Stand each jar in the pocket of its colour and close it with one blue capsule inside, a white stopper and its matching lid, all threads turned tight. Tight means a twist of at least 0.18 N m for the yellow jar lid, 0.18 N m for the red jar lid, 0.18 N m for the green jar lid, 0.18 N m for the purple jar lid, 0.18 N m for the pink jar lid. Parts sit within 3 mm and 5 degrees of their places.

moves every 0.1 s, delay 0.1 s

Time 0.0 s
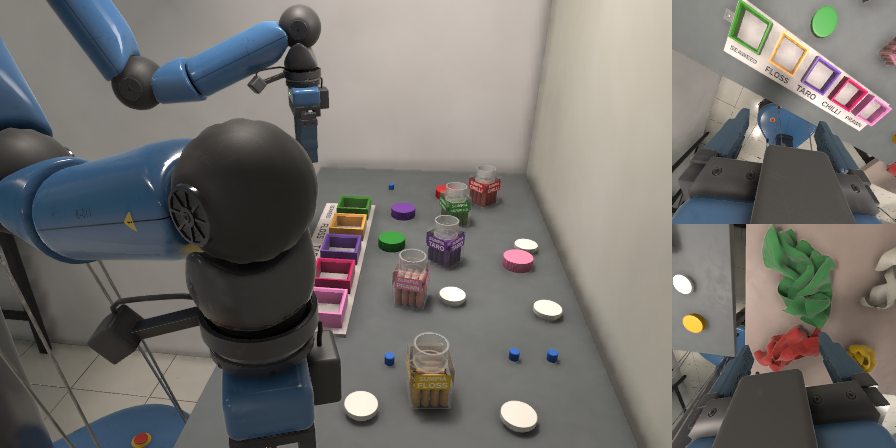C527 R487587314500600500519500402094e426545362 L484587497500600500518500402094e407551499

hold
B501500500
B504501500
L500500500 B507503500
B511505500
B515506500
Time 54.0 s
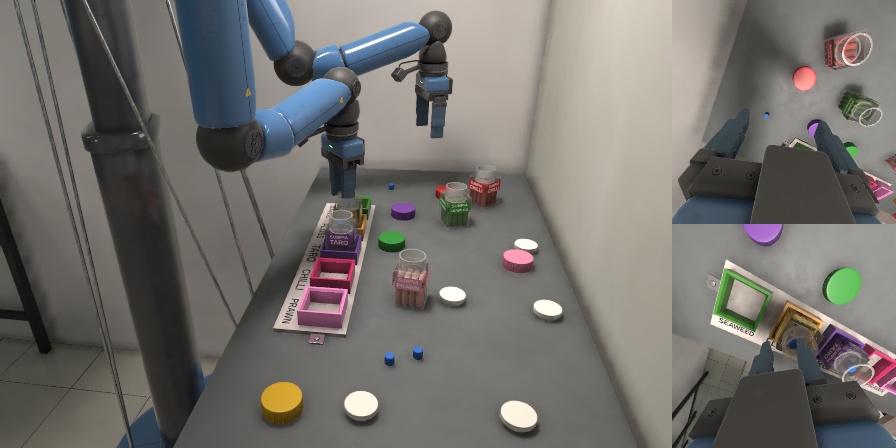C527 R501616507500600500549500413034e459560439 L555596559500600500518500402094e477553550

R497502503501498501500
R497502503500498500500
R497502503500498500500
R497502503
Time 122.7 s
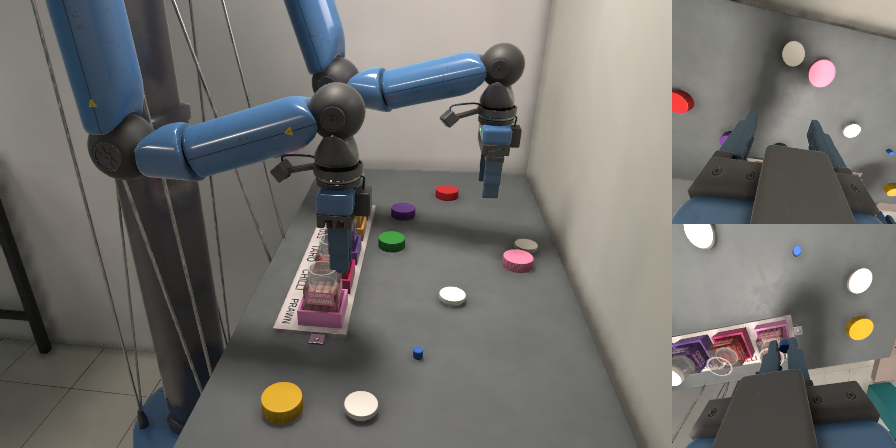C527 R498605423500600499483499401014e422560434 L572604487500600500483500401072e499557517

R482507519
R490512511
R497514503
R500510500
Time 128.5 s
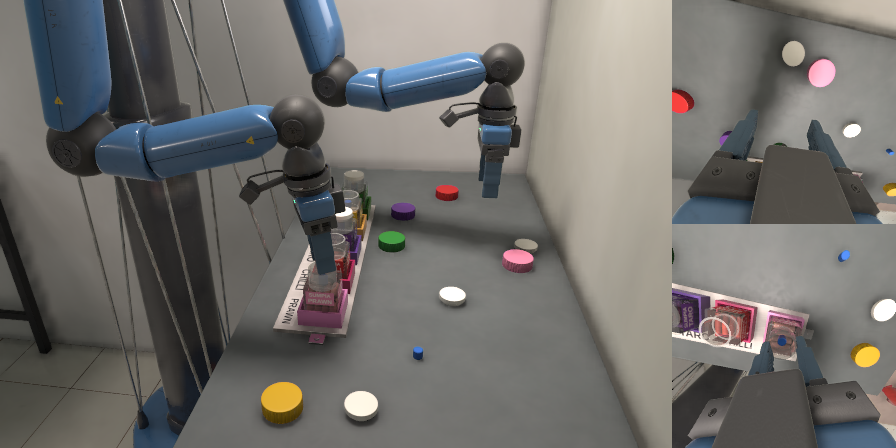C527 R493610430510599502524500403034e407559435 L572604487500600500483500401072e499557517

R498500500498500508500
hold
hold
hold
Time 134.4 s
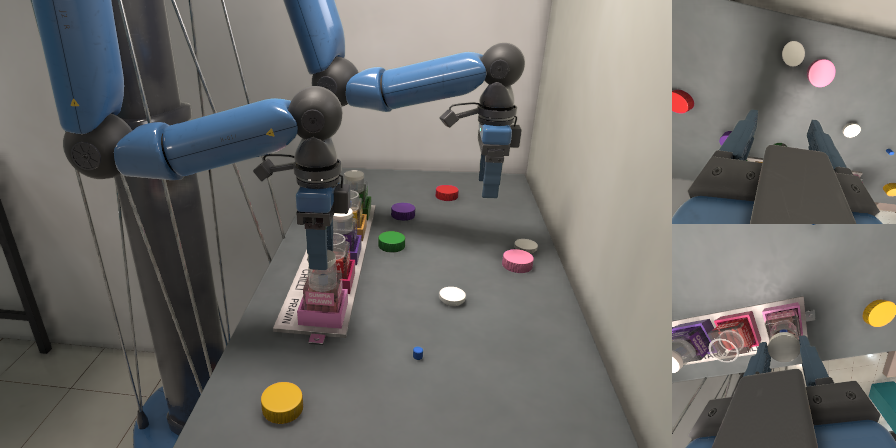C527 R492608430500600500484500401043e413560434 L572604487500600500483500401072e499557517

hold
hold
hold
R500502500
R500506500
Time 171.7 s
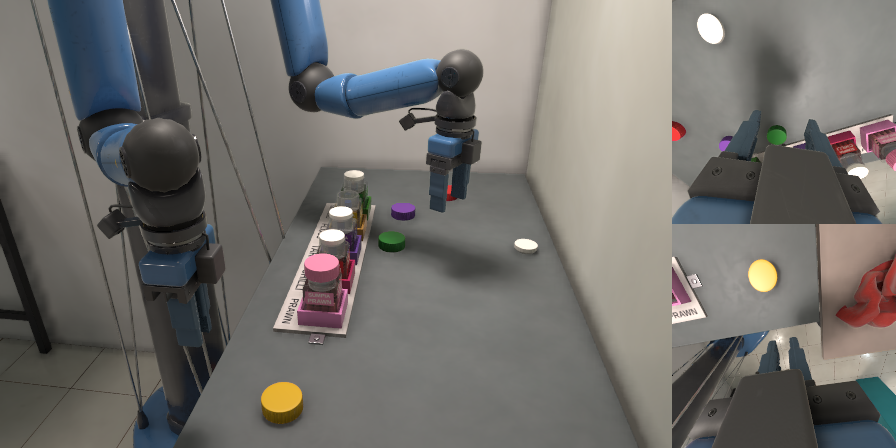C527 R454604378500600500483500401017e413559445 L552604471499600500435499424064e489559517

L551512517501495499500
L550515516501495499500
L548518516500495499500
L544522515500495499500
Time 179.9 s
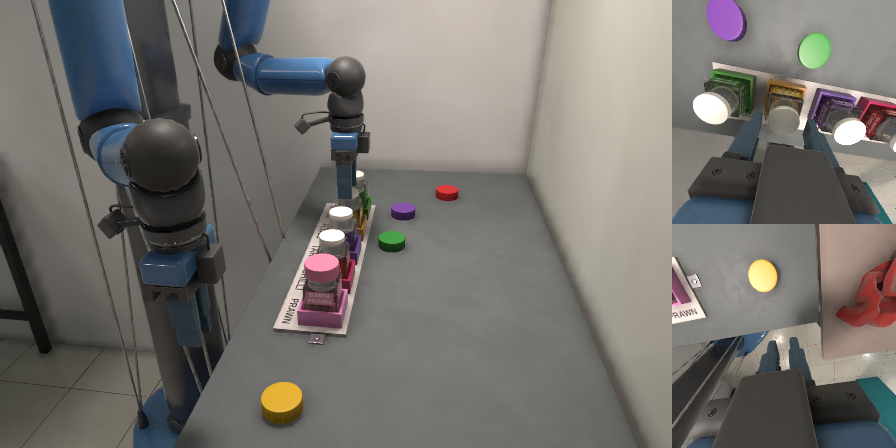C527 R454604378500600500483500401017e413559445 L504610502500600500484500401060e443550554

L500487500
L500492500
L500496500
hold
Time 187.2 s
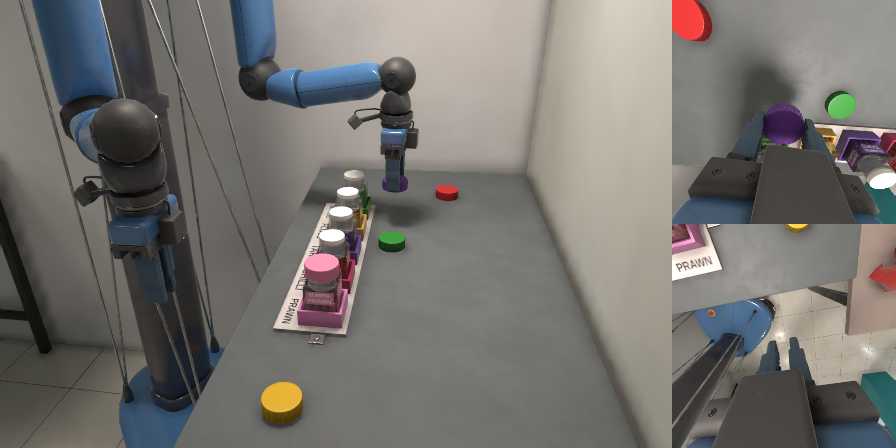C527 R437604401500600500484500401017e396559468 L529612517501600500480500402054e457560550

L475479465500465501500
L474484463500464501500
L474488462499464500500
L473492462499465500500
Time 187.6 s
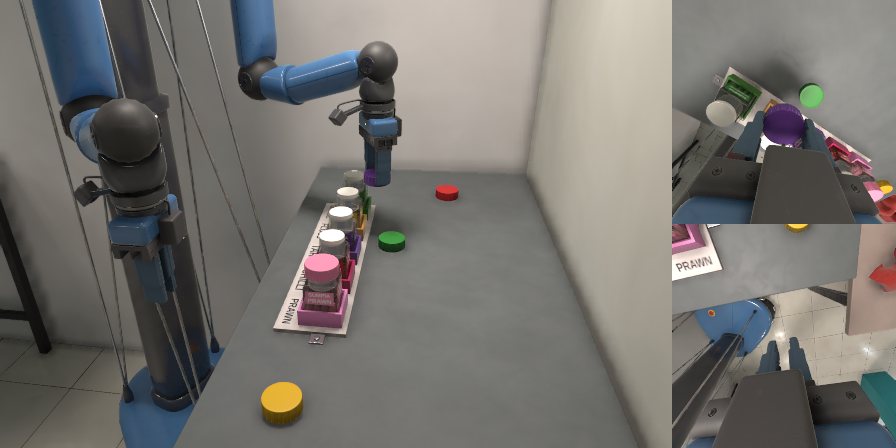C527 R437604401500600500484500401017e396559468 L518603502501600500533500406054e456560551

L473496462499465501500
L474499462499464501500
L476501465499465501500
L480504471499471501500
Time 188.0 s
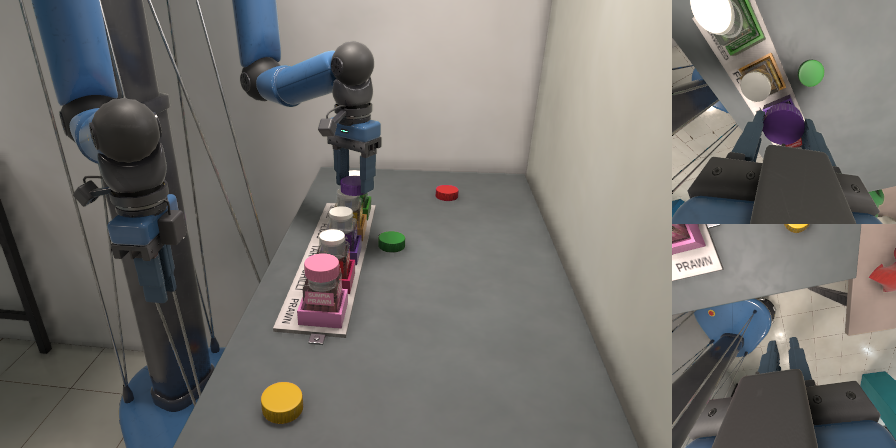C527 R437604401500600500484500401017e396559468 L506602486501600500577499436054e458560549

L485507477499478500500
L491510487500488500500
L497510496500496500500
L500507500
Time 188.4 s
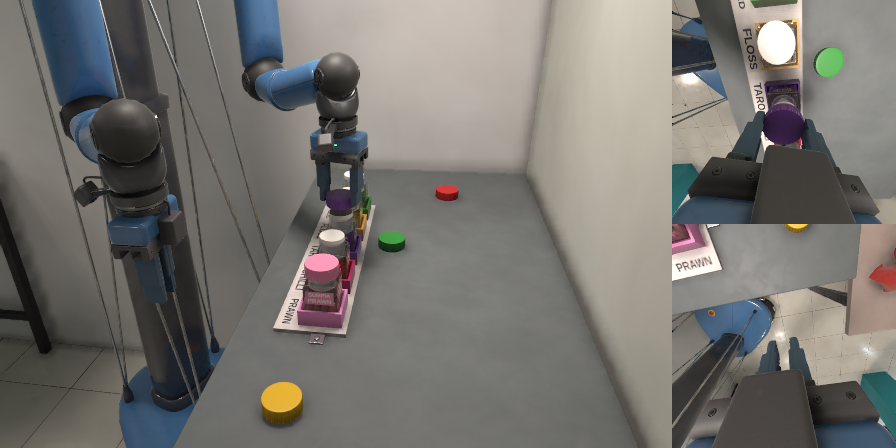C527 R437604401500600500484500401017e396559468 L500605478501600500591499459054e460560546

L500504501
hold
L500500500
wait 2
L500503500
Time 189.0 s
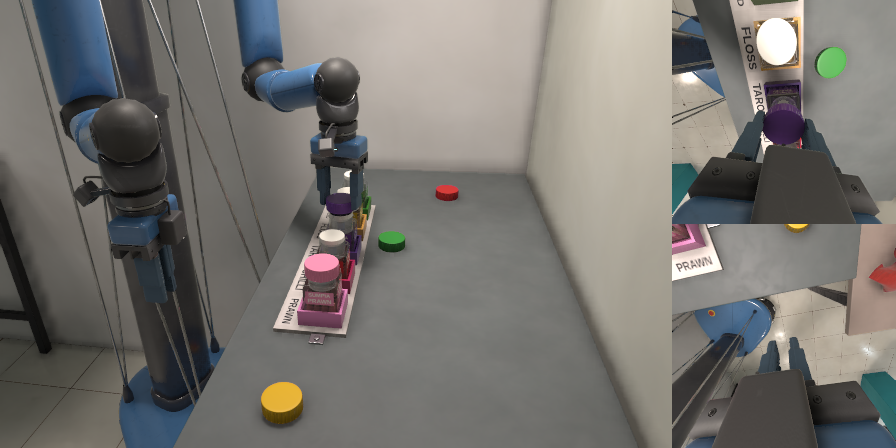C527 R437604401500600500484500401017e396559468 L500607478501600500591499459054e459560546

L500506499
L500508499
L500508500
L500508501
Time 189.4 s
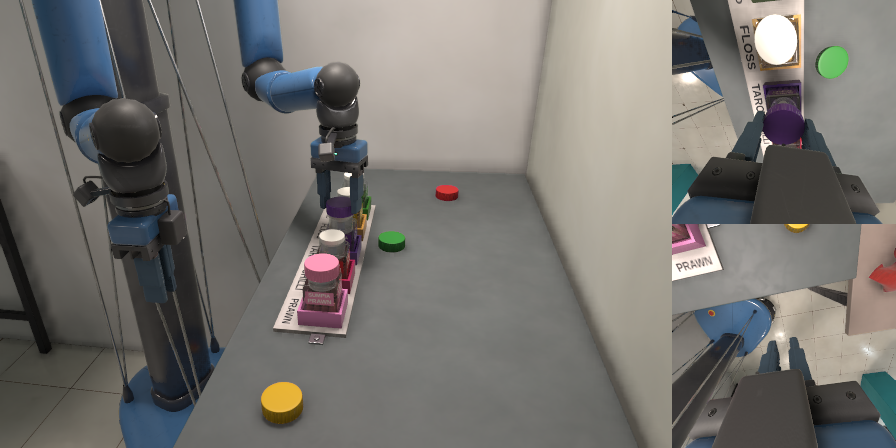C527 R437604401500600500484500401017e396559468 L500609478501600500591499459054e459560546

L500506500
L500503500
hold
hold
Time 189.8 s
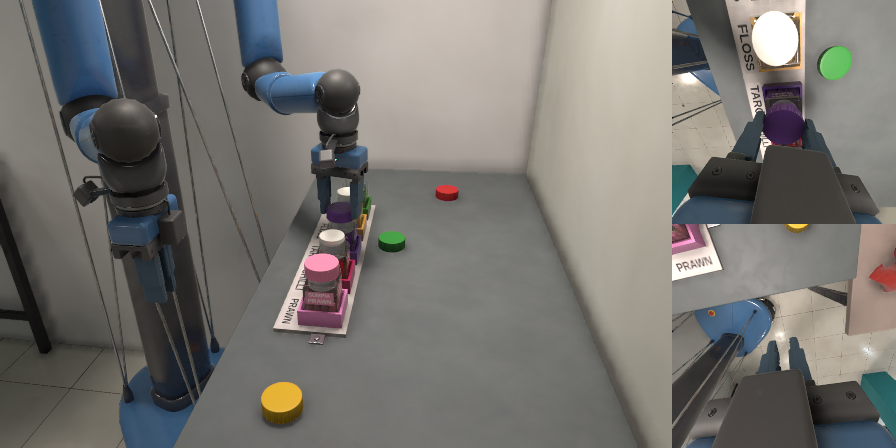C527 R437604401500600500484500401017e396559468 L500611478500600500591500459054e459560547

L500501500499516500500
L500501500500533500500
L500501500500545500500
L500501500500551500500
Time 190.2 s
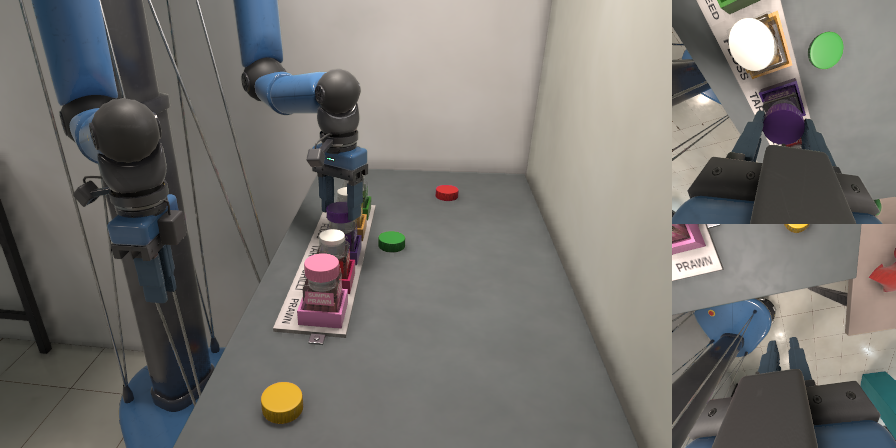C527 R437604401500600500484500401017e396559468 L500611478500600500573500432054e459560547

L500501500500554500500
L500501500500554500500
L500501500500554500500
L500501500500554500500
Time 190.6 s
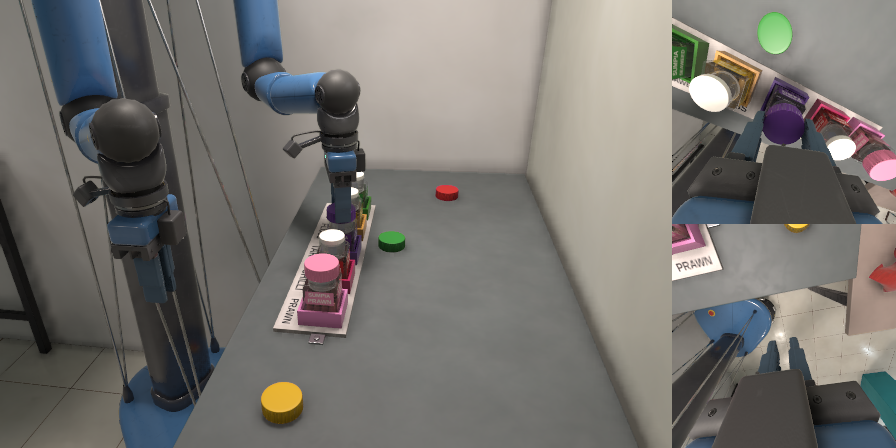C527 R437604401500600500484500401017e396559468 L500612478501600500501500400054e459560547

L500501500500554500500
L500501500500554500500
L500501500500554500500
L500501500500554500500
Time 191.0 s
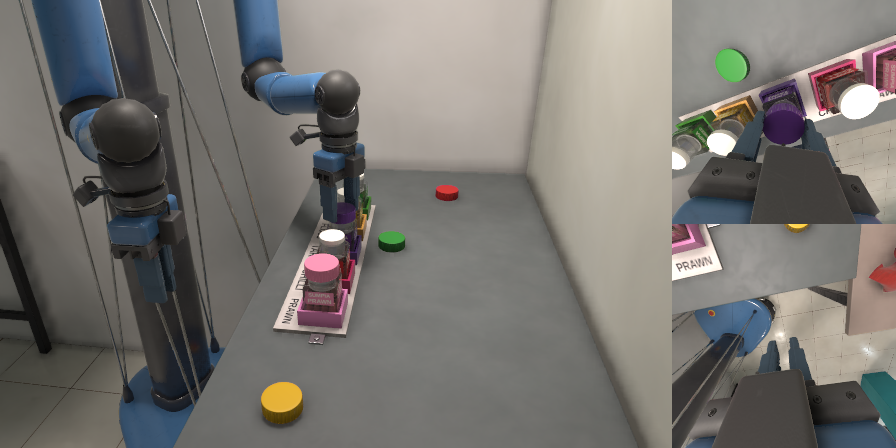C527 R437604401500600500484500401017e396559468 L500612478501600500428500431054e459560547

L500501500500554500500
L500501500500553500500
L500501500500553499500
L500502500500554499500
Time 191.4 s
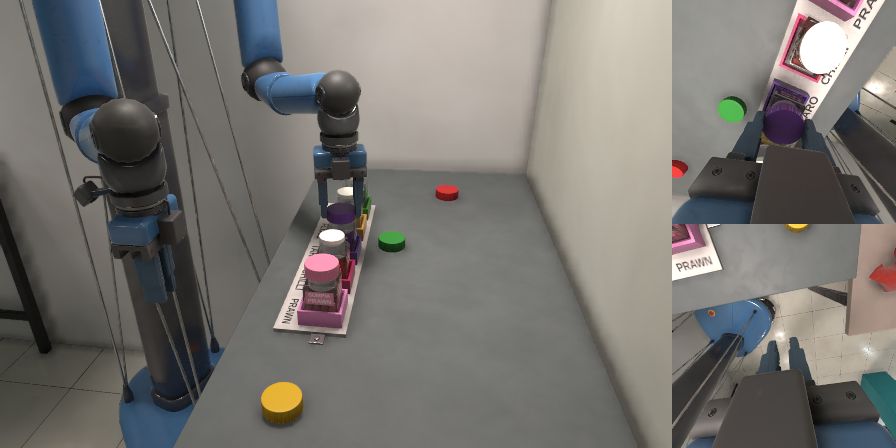C527 R437604401500600500484500401017e396559468 L500612478500600499400500505054e459560547

L500502500500554499500
L500502500500554499500
L500502500500554499500
L500502500500554499500
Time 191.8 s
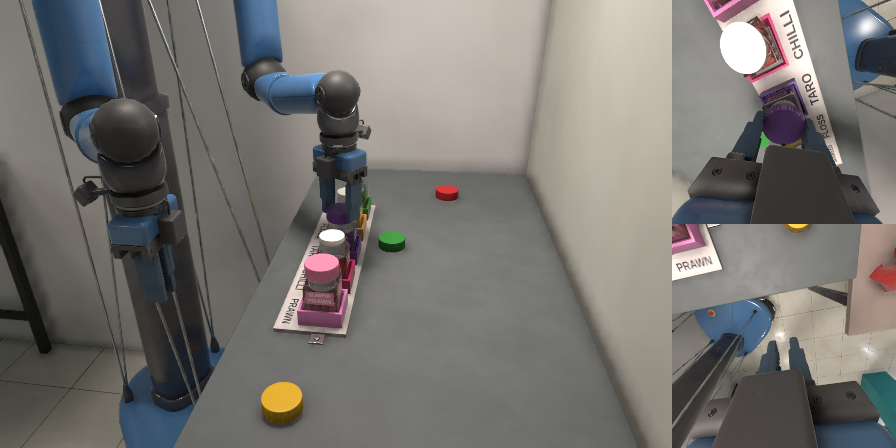C527 R437604401500600500484500401017e396559468 L500612478500600499436501576054e459560547

L501502500500554499500
L501502500500554499500
L500502500500554499500
L500502500500552499500
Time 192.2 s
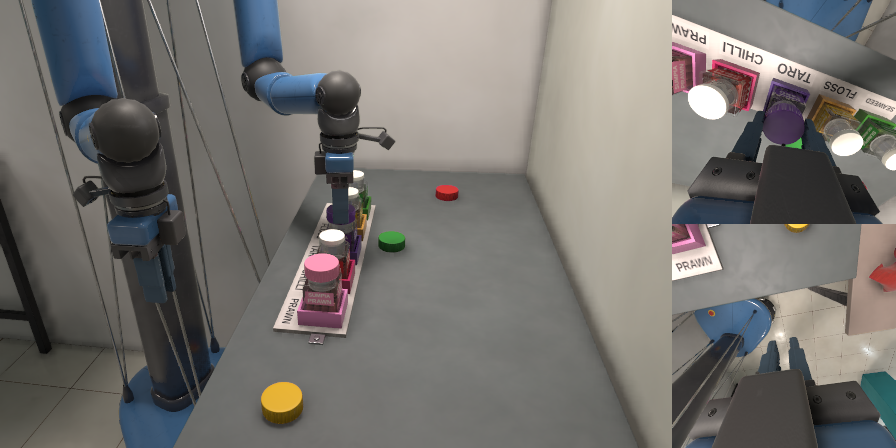C527 R437604401500600500484500401017e396559468 L500612478500600500512500599054e459560547

L500502500500544499500
L500502500500534499510
L500502500500520500500
hold
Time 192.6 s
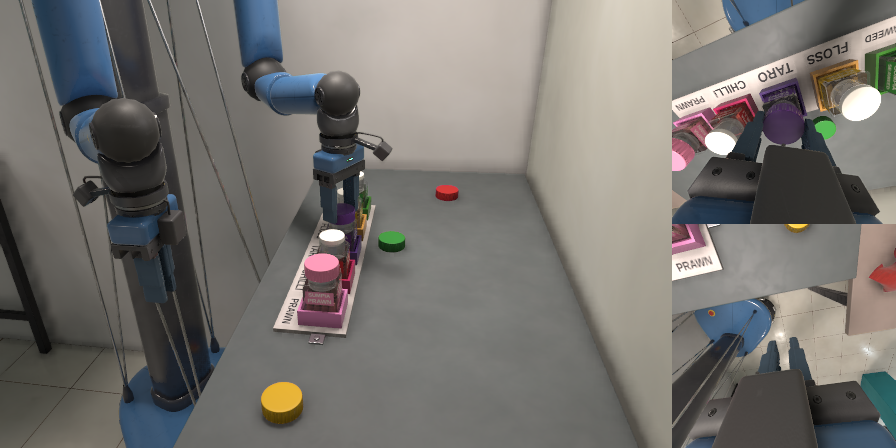C527 R437604401500600500484500401017e396559468 L500612478500600500566500575054e459560547

L501501500
L501499500499497499500
L500499500499484499500
L500499500500468500500
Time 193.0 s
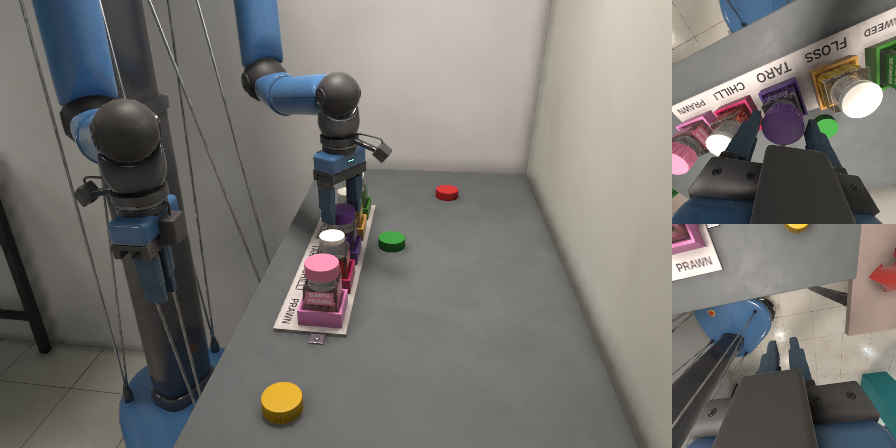C527 R437604401500600500484500401017e396559468 L500613478501600499564500577064e459560547

L500499500500456500500
L500499500500450500500
L500500500500447500500
L500500499499446500500
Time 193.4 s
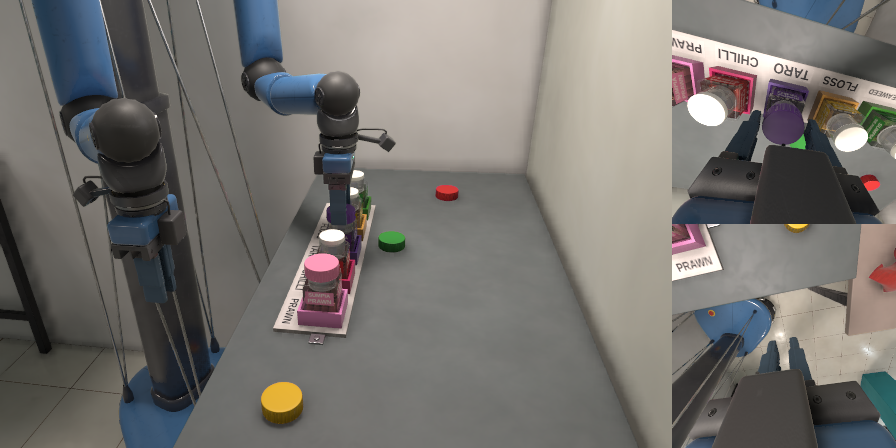C527 R437604401500600500484500401017e396559468 L500612478501600500502500600064e459560547

L500500500499447500500
L500500500500447501500
L500499500500446501500
L500499500500446500500
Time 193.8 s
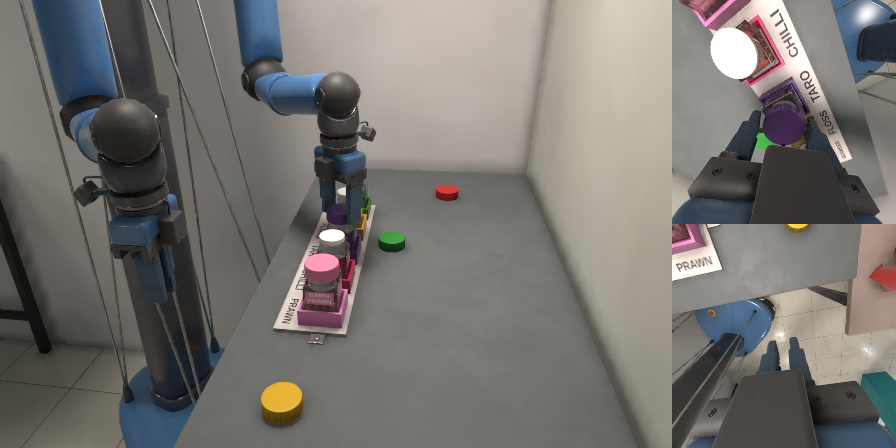C527 R437604401500600500484500401017e396559468 L500612478500600500429500570064e459560547

L500500500500447500500
L500500500499447500500
L500500500499447500500
L500500501500447501500
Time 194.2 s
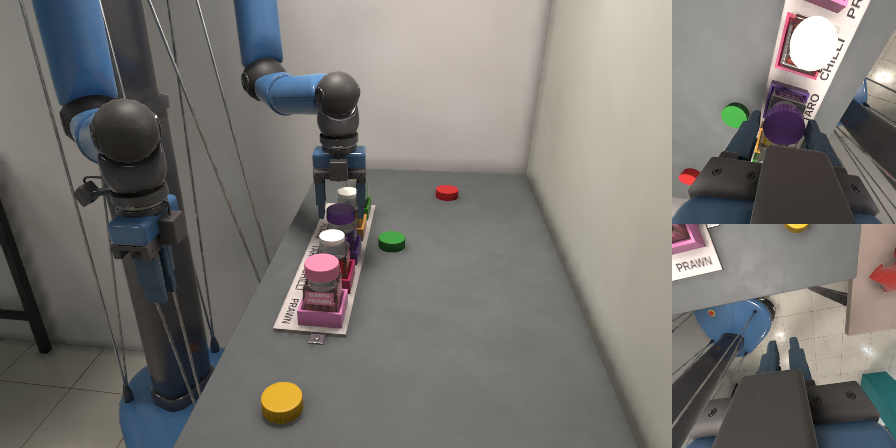C527 R437604401500600500484500401017e396559468 L500612478501600499400501497064e459560547

L500500500500446501500
L500499500500448500500
L499499500500456500500
L499500500500466500500
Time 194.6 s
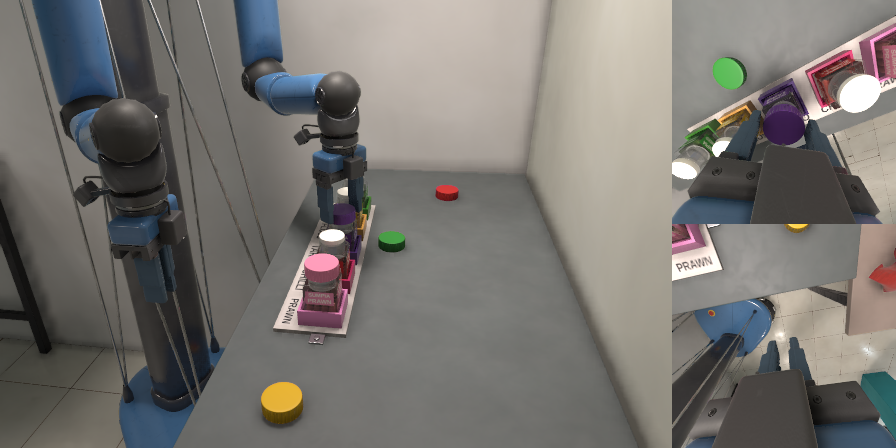C527 R437604401500600500484500401017e396559468 L500612478501600500432500427064e459560547

L500500500500481500500
L500500500499493500500
hold
L500500500500500500476
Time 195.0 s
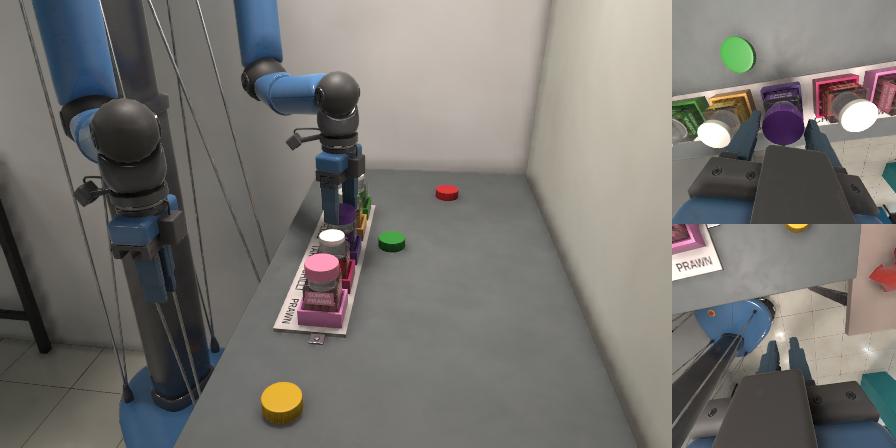C527 R437604401500600500484500401017e396559468 L500612478501600499452500412064e459560547

hold
hold
hold
hold
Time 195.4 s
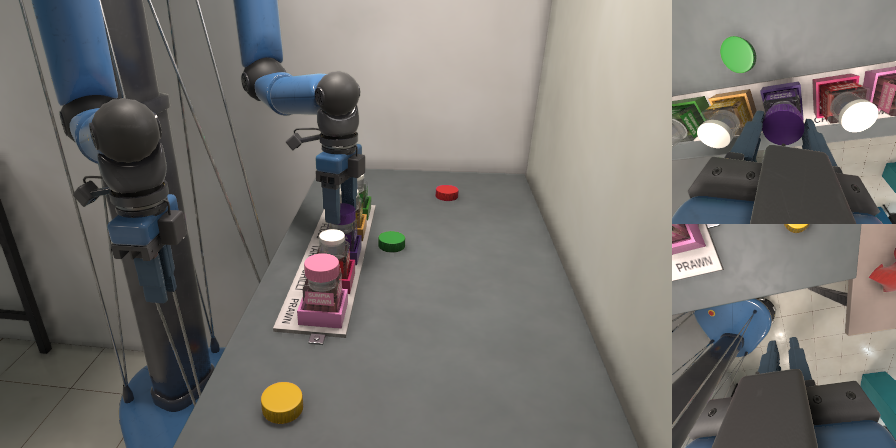C527 R437604401500600500484500401017e396559468 L500612478501600499452500412054e459560547

hold
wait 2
L500500500500516500500
L500500500500532500500
L500500500500542500500
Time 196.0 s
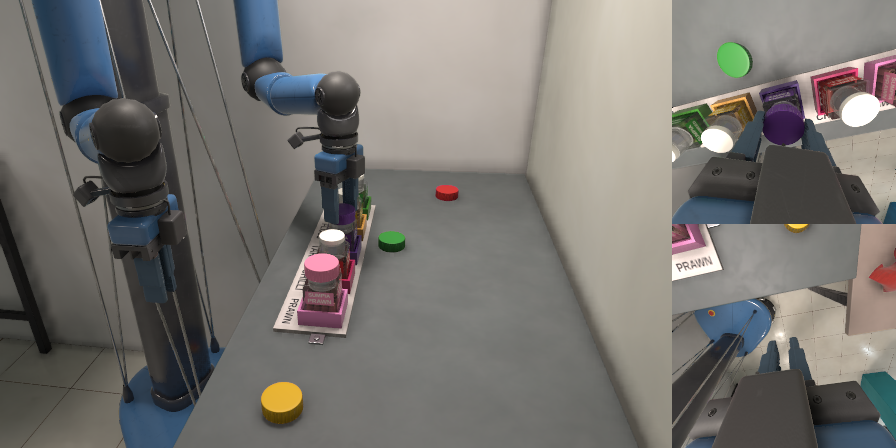C527 R437604401500600500484500401017e396559468 L500612478500600499438500422054e459560547

L500500500500548500500
L500500500501551499500
L500500500501551499500
L500501501500551499500
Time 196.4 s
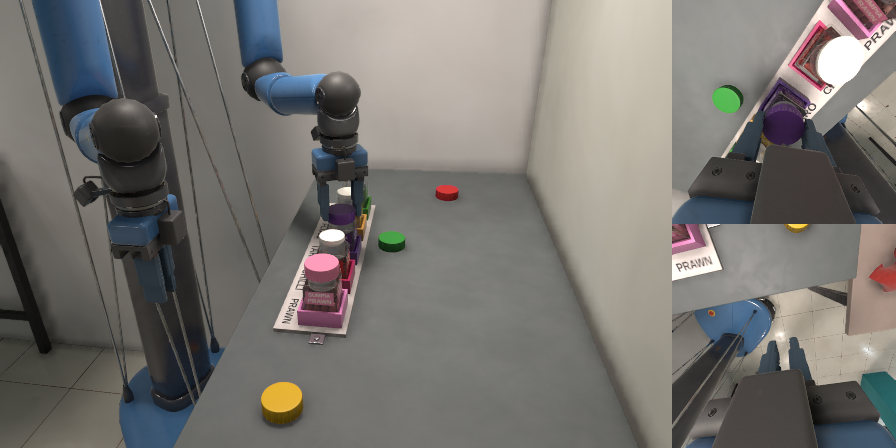C527 R437604401500600500484500401017e396559468 L500612478500600500402500482054e459560547

L501501501500551499500
L501501500500551499500
L501501500500551499500
L501501500500551499500
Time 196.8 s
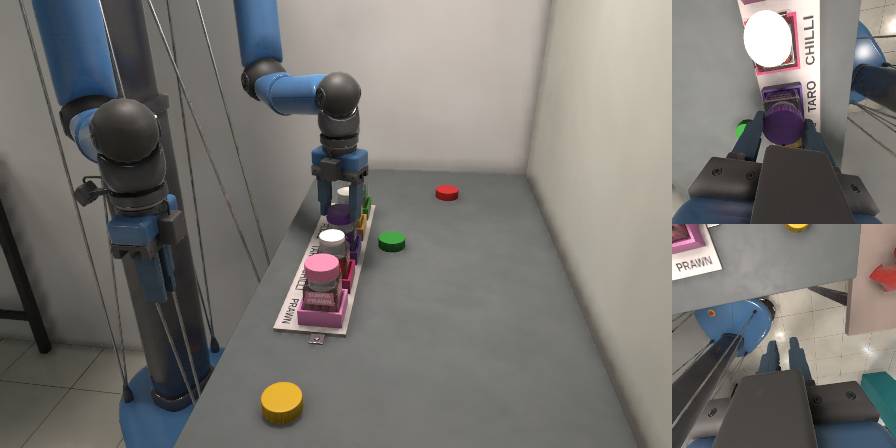C527 R437604401500600500484500401017e396559468 L500613478500600499417500556054e459560547

L501501500500551499500
L501501500500551498500
L501501500499549498500
L501501499499541499500
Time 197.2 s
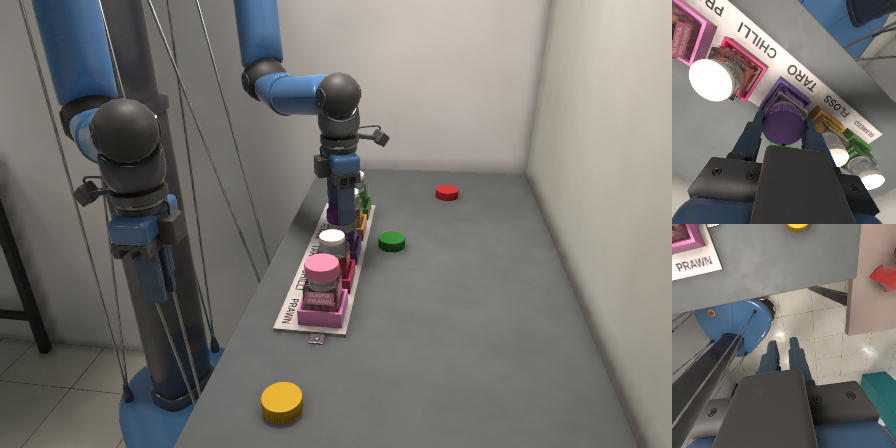C527 R437604401500600500484500401017e396559468 L500613478500600500480500598054e459560546

L501501499499531499500
L501501499499522499500
L501501499499516499500
L501501499499512499500
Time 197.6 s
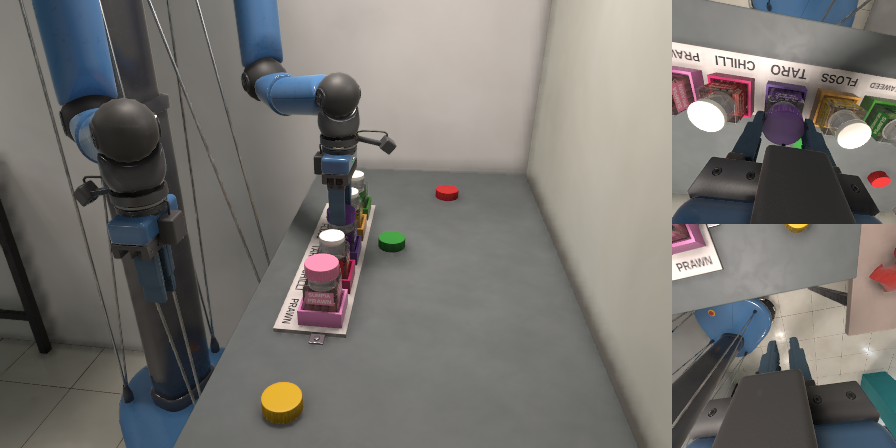C527 R437604401500600500484500401017e396559468 L500613478500600500523500597054e459560546

L501501499499511499500
L501501499499511499500
L501501499499511500500
L501500500500498500500
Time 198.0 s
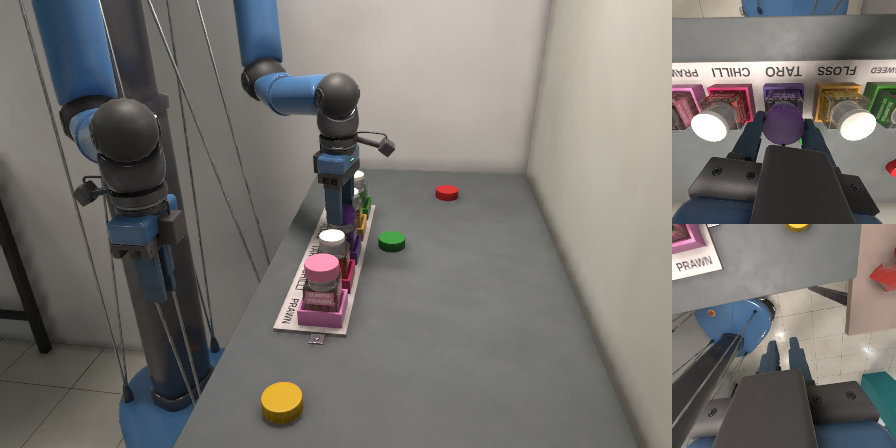C527 R437604401500600500484500401017e396559468 L500613478500600500537500593054e459560547

hold
L500500500
hold
hold
L500500500500500500512
